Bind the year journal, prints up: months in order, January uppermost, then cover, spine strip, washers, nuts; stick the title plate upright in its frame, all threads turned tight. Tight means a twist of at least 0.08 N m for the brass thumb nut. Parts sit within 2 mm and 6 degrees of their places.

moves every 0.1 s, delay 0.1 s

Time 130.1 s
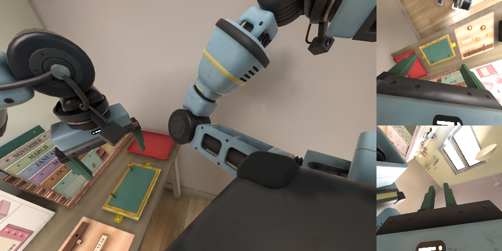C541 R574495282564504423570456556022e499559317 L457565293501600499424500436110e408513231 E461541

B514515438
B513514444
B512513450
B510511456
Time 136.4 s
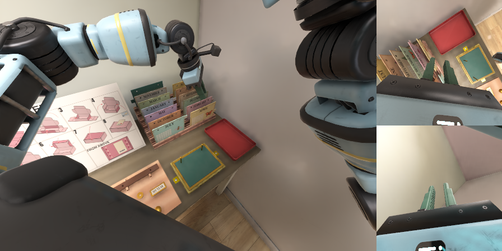C547 R514470311445423533563436456022e595564264 L514570360540591511489517402022e422522320 E522547

R474546517491512497500e504486501 L492503523498482496500
R478549513491514497500e500494502 L492502523498481496500
R484552508492516496500e497502501 L491502523497481496500
R489554503492516496500e496510500 L491503523497482496500
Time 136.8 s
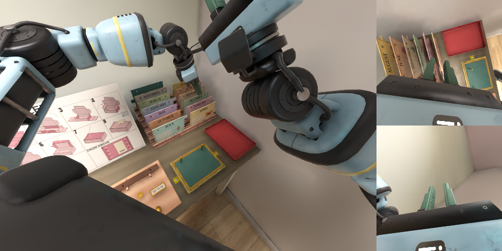C547 R503490318451430552552428454022e596559264 L510572370542589519518512402022e421523320 E522547

R496554498493515496500e497517497 L492503523497482495500
R501555494494515496500e497524494 L492505522497482496500
R505553491496514496500e498530490 L492510520498484497500
R507552488498513497500e498533487 L494517517499487497500
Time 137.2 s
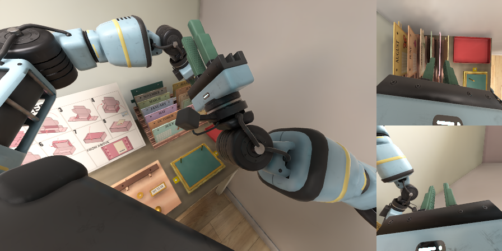C547 R501514318461440570536420451022e595566263 L506573380541587526545505411022e421524320 E522547

R509551485499512498500e500533484 L496519511499491498500
R511550483499511498500e501533481 L498515505
R514549481499509498500e504532477 L499509501
R515548480500508499500e506530475
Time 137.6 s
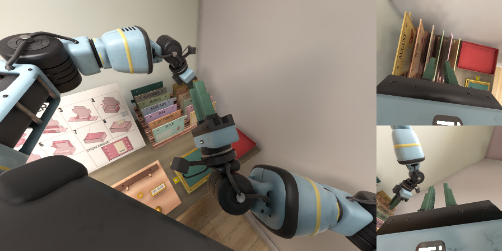C547 R504537311472443578523418448022e595581256 L504580385540587530557503418022e422527321 E522547

R516547479501508499500e507526473
R517547480501507499500e508523471
R520546481501506499500e510519470
R521546481501506500500e510517471
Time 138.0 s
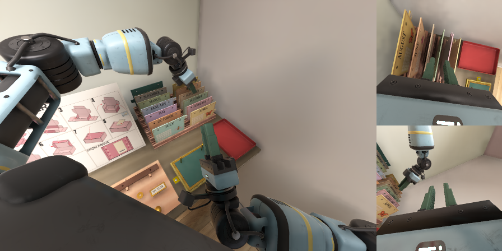C547 R512557302480443580515418445022e598592244 L504581385540587530556503418022e422528321 E522547

R520544482501505500500e508514474
R518540485501505500500e507510478
R513529489
R508517493501502500500
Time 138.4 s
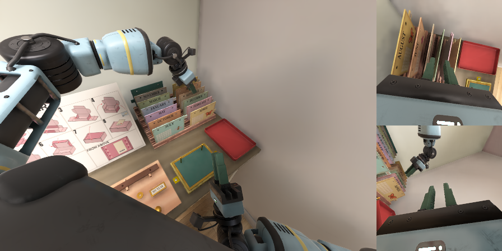C547 R520577295487442581510418443022e602598232 L504581385540587530556503417022e422528321 E522547

R504508497
hold
R500500501
hold
L500501500
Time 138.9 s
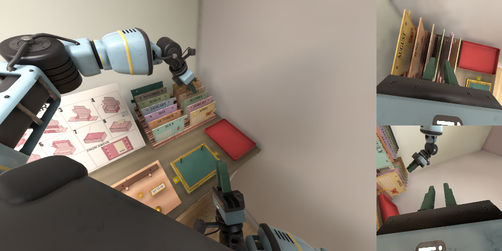C547 R523581293488442580509419442022e603599230 L504581385540587530556503417022e422528321 E522547

L499507499
L498514499500499500500
L497522500
L497527500
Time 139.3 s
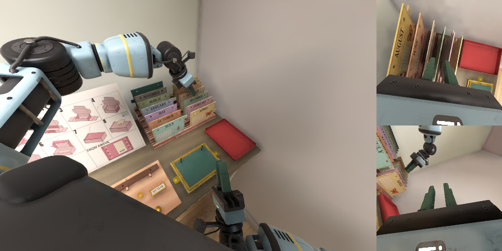C547 R522581293488442580509419442022e603599230 L504585385539587531557503418022e421529321 E522547

L497525500
L499518500500500499500
L500509500
L500504499
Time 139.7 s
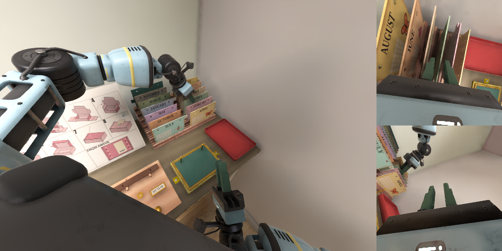C547 R522581293488442580509419442022e603599230 L503595385540586531557503418022e421534322 E522547

hold
L500500500500500500478
hold
hold
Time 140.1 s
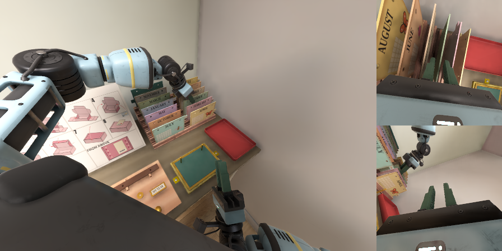C547 R522581293488442580509419442022e603599230 L503595385540586531557503418014e420534322 E522547

hold
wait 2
L500499500
L500493500
L500484500
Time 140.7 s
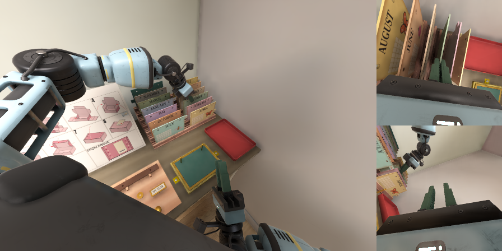C547 R522581293488442580509419442022e603599230 L503595385540586531557503418003e420534322 E522547

L500469500e499483498
L499457500
L500449498499500500500
L500451493497501500500
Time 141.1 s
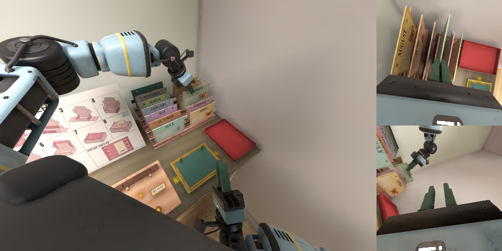C547 R523582293488442580509419442022e603599230 L503580385540586530557502418003e420528321 E522547

L502462479492504497500
L502478465487506495500
R499500501 L502491458484507494500
L502497456483508494500
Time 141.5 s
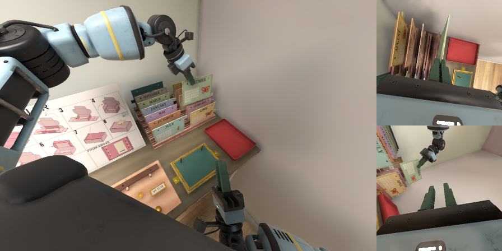C547 R522582293488442580509419442022e603599230 L504566374546587516552488415003e417523319 E522547

R500500500 L502501455482508494500e486507497
L502502455482508494500
L502501455483508493500
L502500455483508493500
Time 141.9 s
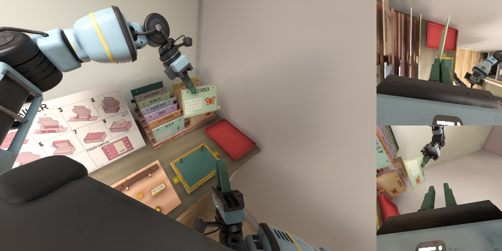C547 R522581293488442580509419442022e603599230 L505565354555583488539462416003e412526318 E522547

L501500456483508494500
L502500456483508494500
L502500456482508493500
L501499456483508493500e491513498
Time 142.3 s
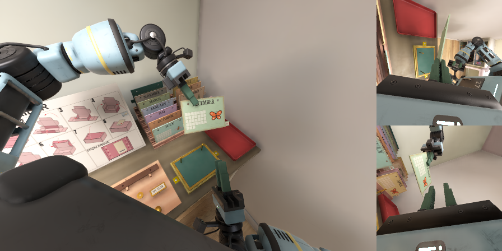C547 R522581293488442580509419442022e603599230 L506565335560570462525438425003e407532318 E522547

L500498459484507494500e493510498
L500498462485507495500
L501499472489505496500
L500500484493503498500
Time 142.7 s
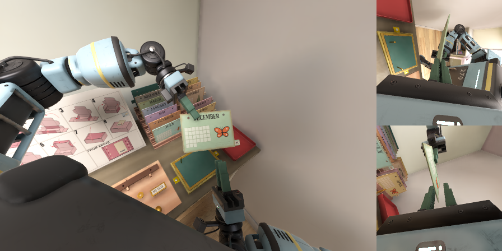C547 R522582293488442580509419442022e603599230 L506565318560554441511421440003e404538317 E522547

L500499493
hold
hold
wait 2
R499495506
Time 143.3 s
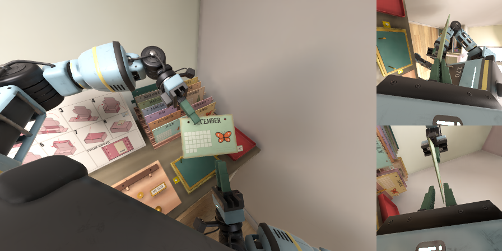C547 R522582293488442580509419442022e603600230 L507564315560550438509419443003e404539317 E522547

R497491512
R496489514
R497490513
R498493508
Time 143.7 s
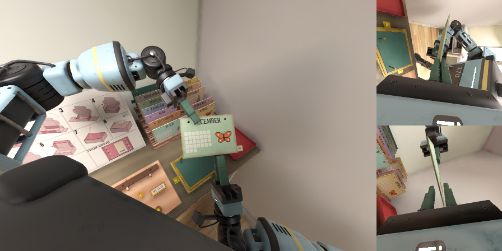C547 R521578298488442580509419442022e601598233 L507564315560551438509419443003e404539317 E522547

hold
hold
R500500500500500500478
hold
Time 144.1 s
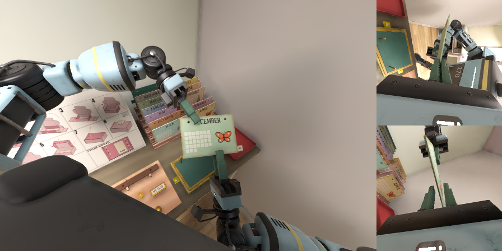C547 R521577299488442580509419442022e601598234 L507564315560551438509419443003e404539317 E522547

hold
hold
hold
hold
L500500500500500499519
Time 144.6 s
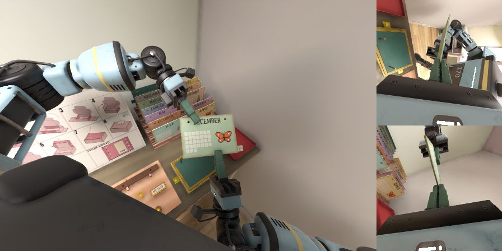C547 R521577299488442580509419442003e601598234 L507564315560551438509419442003e404539317 E522547

hold
L500500500500500500500
hold
L500498503
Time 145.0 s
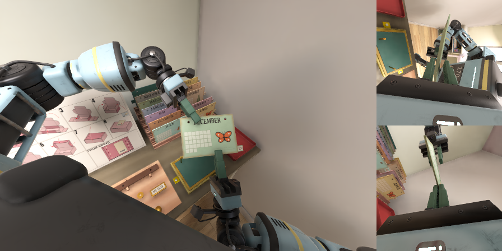C547 R521577299488442580509419442003e601598234 L507564315560550438509419442022e404540317 E522547

L499494508
R500501500499499499500 L495489518501500501500
R500504501497498499500 L491484532503499502500
R500508502495497498500 L483488538506498505500
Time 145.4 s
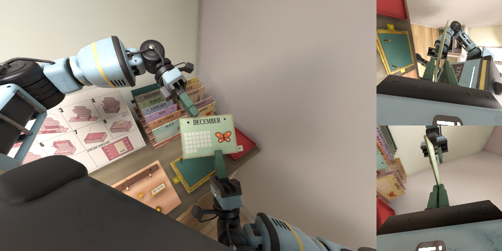C547 R521577299487443581509418443003e601598234 L505561321560551439509419442022e405539317 E522547

R500512504492495497500 L474498538511496509500
R499516505490492496500e515489499 L468506537514495511500
R499519505488490495500e510491501 L467508536515495511500e491485494
R499521505487490495500e517486497 L467509536515495512500
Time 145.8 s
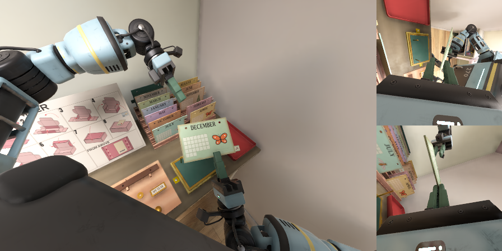C547 R520583301477454586509411455003e606595233 L493560337555568452523432430022e404533317 E522547

R500521505487490495500e516482497 L466507536515495512500
R500520505487490495500 L466507536515495512500
R499522505487490495500 L466509536515495512500
R499522505487490494500 L466507536516495512500
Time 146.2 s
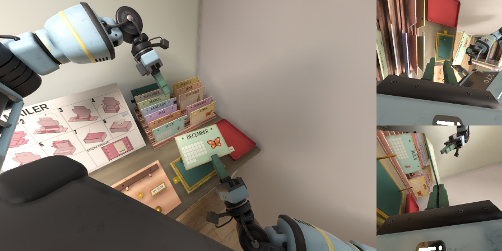C547 R520592303461474588508404475003e612588231 L478563353544585473539454420022e400528314 E522547

R500521505487490494500 L466507536516495512500
R500521504487491495500 L466506536515495511500
R500524504488492496500e507486504 L465506536515495511500
R500522502492493497500e504491504 L467510533514496511500
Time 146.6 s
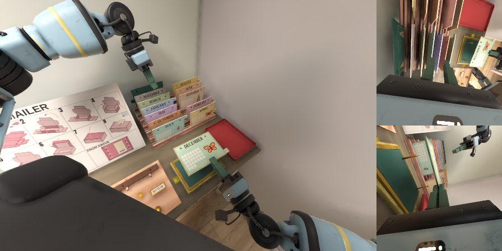C547 R520601305447494584502400494003e617582231 L463566368529596496551481416022e398526312 E522547

R500517501496496498500 L472516529512496510500
R500512500498499499500 L480519522509497507500
L490518511505498504500
L496513504
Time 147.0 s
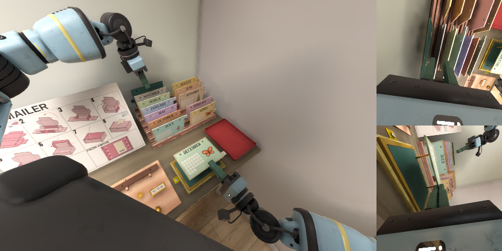C547 R520608305442500582500400500003e618580232 L452573379517598513556501417022e396526312 E522547

L499506500501500500500
hold
hold
hold
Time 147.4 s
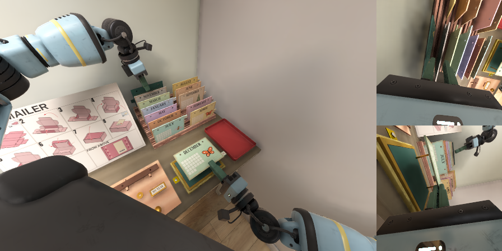C547 R520608305443500582500400500003e618580232 L451575380516598514557502418022e395528311 E522547

hold
R501504499
R501507498500499500500
R501509499
R500507500
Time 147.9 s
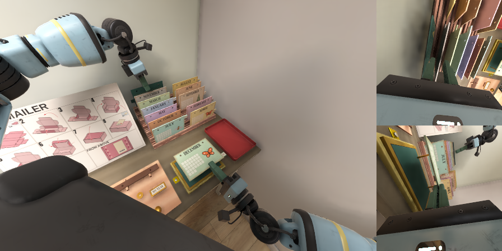C547 R520609305442500582500400500003e618581231 L451575379516598514557502418022e395528311 E522547

R500505500
hold
hold
hold
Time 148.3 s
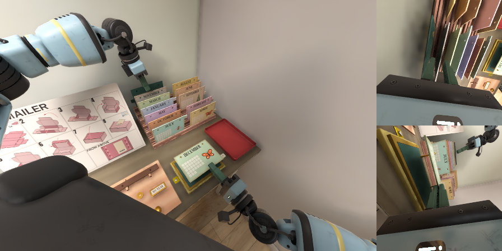C547 R520611305442500581500400500003e617582231 L451575379516598514557502418022e395528311 E522547

R500504500498500499500 L501509500
R500508500497500498500 L501517499e499503500
R499512500496500497500 L500521498e498505500
R499514500495500496500 L501518499500500500478e499504500
